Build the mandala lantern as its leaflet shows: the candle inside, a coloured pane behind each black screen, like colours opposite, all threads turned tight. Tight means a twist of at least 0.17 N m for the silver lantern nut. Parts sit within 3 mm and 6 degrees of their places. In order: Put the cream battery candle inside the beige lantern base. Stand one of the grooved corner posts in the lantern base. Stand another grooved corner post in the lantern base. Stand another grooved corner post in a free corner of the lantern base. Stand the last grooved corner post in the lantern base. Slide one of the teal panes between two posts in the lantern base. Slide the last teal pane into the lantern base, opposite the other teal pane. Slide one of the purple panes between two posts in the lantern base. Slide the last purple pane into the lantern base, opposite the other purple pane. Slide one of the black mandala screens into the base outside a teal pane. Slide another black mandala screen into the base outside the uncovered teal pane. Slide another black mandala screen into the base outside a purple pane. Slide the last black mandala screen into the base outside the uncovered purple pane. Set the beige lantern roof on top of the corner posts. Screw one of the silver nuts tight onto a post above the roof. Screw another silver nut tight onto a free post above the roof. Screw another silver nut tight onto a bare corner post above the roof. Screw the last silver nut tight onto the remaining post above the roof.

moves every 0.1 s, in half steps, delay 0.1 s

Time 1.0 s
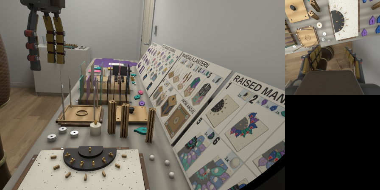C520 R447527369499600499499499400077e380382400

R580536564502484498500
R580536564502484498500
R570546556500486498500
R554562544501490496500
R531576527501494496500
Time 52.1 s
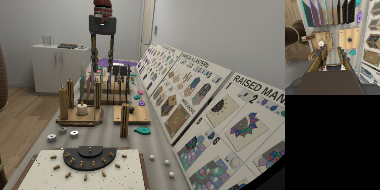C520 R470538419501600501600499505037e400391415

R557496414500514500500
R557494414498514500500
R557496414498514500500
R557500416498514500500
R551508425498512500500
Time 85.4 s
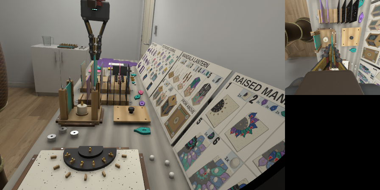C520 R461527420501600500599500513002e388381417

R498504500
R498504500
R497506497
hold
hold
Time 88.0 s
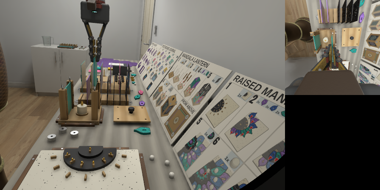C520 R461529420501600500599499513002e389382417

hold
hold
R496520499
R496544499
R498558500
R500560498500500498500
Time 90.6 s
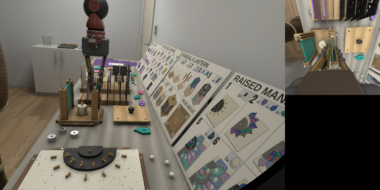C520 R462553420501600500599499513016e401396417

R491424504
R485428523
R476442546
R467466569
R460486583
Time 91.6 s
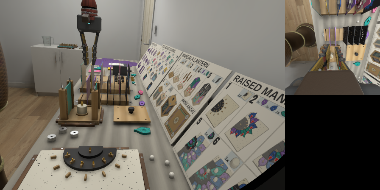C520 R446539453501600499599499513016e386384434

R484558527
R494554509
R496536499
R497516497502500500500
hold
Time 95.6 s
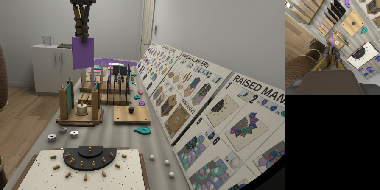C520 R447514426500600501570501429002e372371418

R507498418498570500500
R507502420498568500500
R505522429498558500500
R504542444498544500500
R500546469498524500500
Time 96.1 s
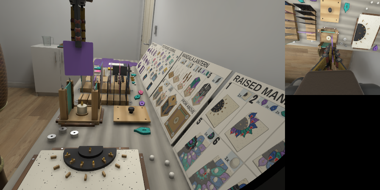C520 R449519406500600501520501402002e376374411

R498536489
R498520500498502500500
R496508501500502500500
hold
hold
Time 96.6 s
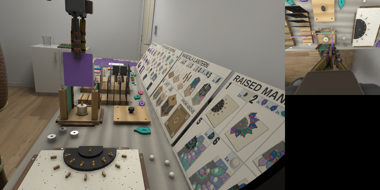C520 R449525405500600500515500401002e380376410

hold
hold
hold
R500504498
R500508498
R498508498
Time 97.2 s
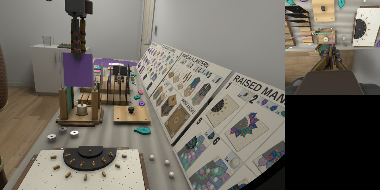C520 R450526405500600500515500401002e381377410

R498504498
R497504497
R497504497
R498504500
R498504500
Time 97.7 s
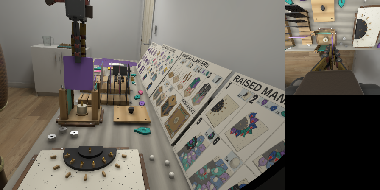C520 R450528405500600500515500401002e382378410

hold
hold
R496498499
R494492499
hold
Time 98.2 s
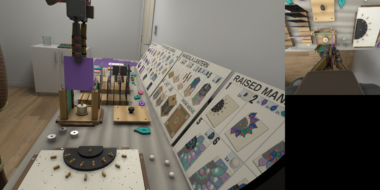C520 R450528405500600500515500401002e382378410

R497496497
hold
R498500500
R498502500
R496504499
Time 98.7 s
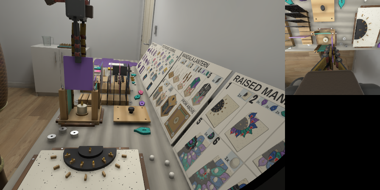C520 R450528405500600500515500401002e382378410

hold
hold
R498496498
Re512498501
hold
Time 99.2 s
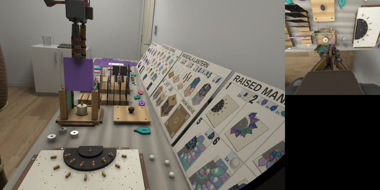C520 R450529405500600500515500401002e383378410

hold
R498514500
R496532499
R497546497
R498552498
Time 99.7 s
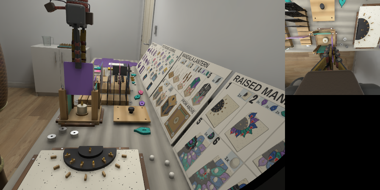C520 R450536405500600500515500401002e387382409

R498554500
R496552499
R496552499
R497550497
R497542497
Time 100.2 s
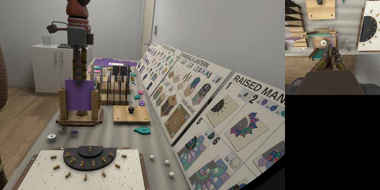C520 R450551405500600500515500401002e396392409

R497532497
R496522499
R496514499
R498506500
hold
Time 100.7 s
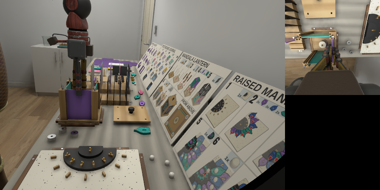C520 R450558405500600500515500401002e400396408

hold
hold
R497498497500502500510
hold
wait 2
R498496500
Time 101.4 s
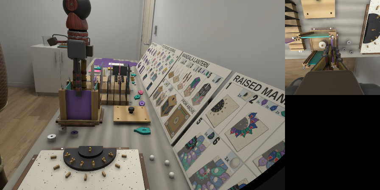C520 R450558405500600500514500401008e400396408

hold
hold
hold
R498474498
R498450498
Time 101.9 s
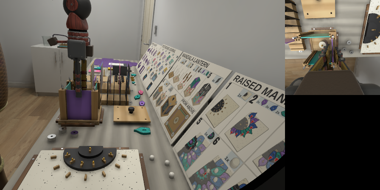C520 R450558405500600500514500401016e400396408

R496428499500498498500
R495420505500494500500
R498426526500478500500
R502444549500458500500
R500470567500442502500
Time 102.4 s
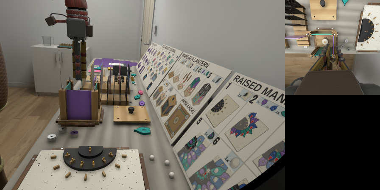C520 R450539409501600500526500404016e388383412

R498490575500436502500
R500498578502434500500
R500496576502432500500
R498496575502432500500
R498496575502434500500
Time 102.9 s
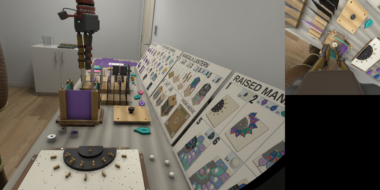C520 R451537430500600499578500437016e388383423

R498498577502434500500
R500498578502434500500
R500502576502434498500
R501510572502436498500
R497536553502454500500
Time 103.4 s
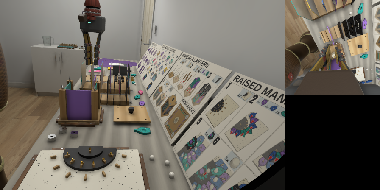C520 R451538452500600500600500495016e389386435

R498558528502474500500
R498556510502488500500
R498538500
R497516497
R495502497500502498500
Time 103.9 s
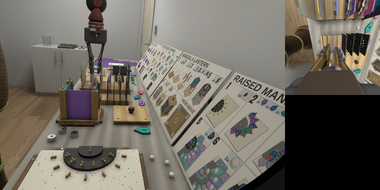C520 R451551458499600500599501514016e395394439

hold
hold
R498516500
R500536500
R498542498
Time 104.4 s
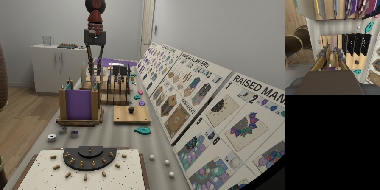C520 R451552458500600500599500513016e396395439

R498532498
R497514497
R494502499
hold
R497496497500500500484
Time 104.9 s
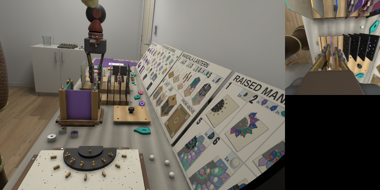C520 R451560458500600500599500513016e400400440

R498496498
hold
hold
hold
hold
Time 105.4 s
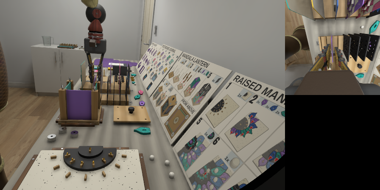C520 R451560458500600500599500513009e400400440

hold
hold
hold
hold
hold
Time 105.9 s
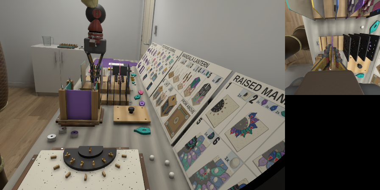C520 R451560458500600500599500513002e400400440

hold
R498476500
R498454500
R498430498
R497416497
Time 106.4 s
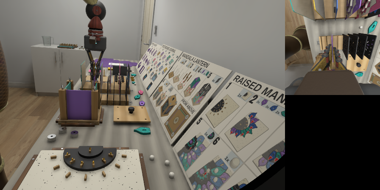C520 R451555458500600500599500513002e398397440

R497410497
R498410500
R498410500
R500410498
R497410495500504500500
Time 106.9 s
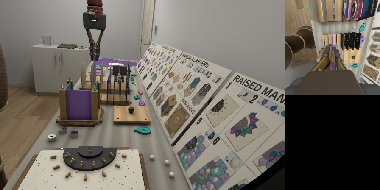C520 R451532458501600500599499513002e386383436

R496414491500514500500
R493436476500536500500
R491462463500558502500
R491484457500568502500
R491494455500570500500
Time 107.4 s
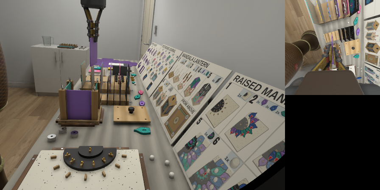C520 R450514453500600500598500481002e375373429

R491498455500570500500
R489496457500570500500
R487496456498570500500
R489496457498568500500
R491496457498568500500
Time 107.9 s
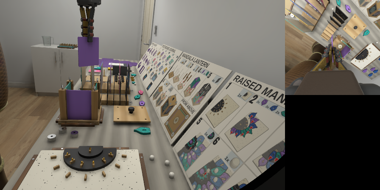C520 R448514441500600500565500424002e373371424

R491502457500568500500
R490522461500560500500
R493542468498548500500
R496546483498526500500
R497536495
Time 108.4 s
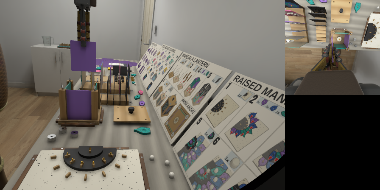C520 R446520431500600500516500401002e376374421

R496520499500502498500
R494508499500504498500
hold
hold
hold
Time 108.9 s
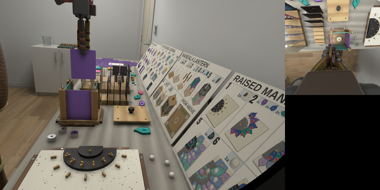C520 R446525431501600500514500401002e378375421

hold
hold
hold
hold
R496502499
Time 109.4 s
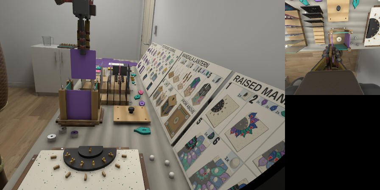C520 R446525431501600500514500401002e378375421

R496508499
R498508500
R498504500
R498502498
R497504497
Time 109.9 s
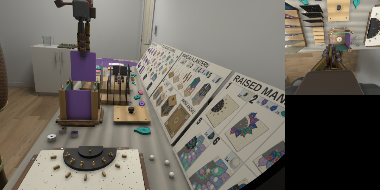C520 R446527431501600500514500401002e379377422

R498504498
R498502500
R498500500
hold
hold
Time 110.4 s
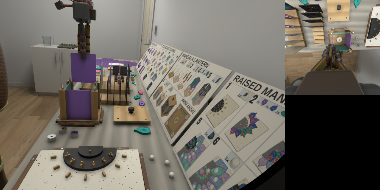C520 R446529431501600500514500401002e380377422

hold
R497514497
R497534497
R496548499
R498550500
R498552500
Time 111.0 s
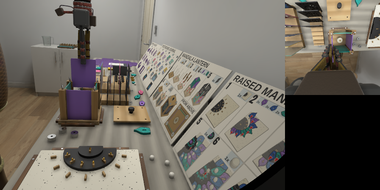C520 R446536431500600500514500401002e385381423

R498552498
R497552497
R497550497
R496542499
R496532499
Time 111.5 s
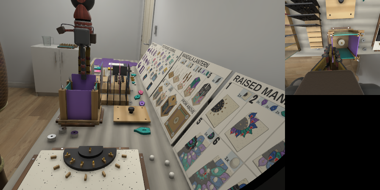C520 R446553431500600500514500401002e395392424

R496522499
R498514500
Re520510500
R498500498
R498496498
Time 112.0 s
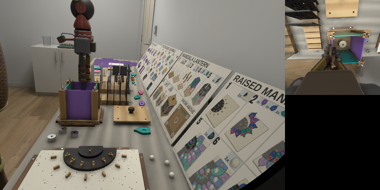C520 R446558431501600500514500401002e398395424

hold
R496496499500500500510
hold
hold
hold
hold
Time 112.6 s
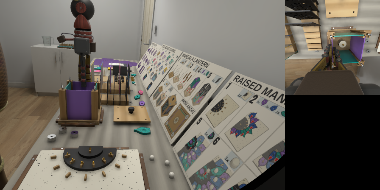C520 R446558431501600500514500401006e398395425

hold
hold
hold
hold
hold
R498474498
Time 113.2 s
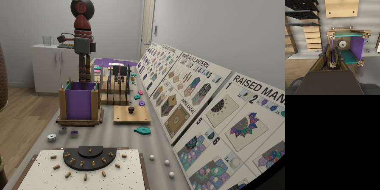C520 R446558431501600500514500401016e398395425

R498450498
R498428498
R498422502500494500500
R507428514500476500500
R516444528500456502500
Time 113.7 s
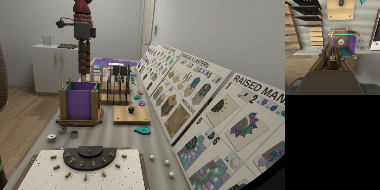C520 R447541432501600500522500402016e388384424

R527468536500442502500
R530490541502436502500
R528498541502434500500
R526496540500434498500
R524496540500434498500
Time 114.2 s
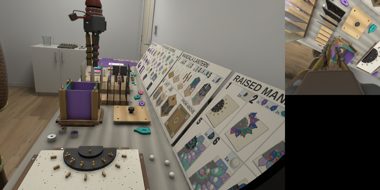C520 R455537444500600500573500431016e391385429

R524494540502434500500
R526496540502434500500
R528498541500432500500
R526502540500432500500
R526510540502436498500
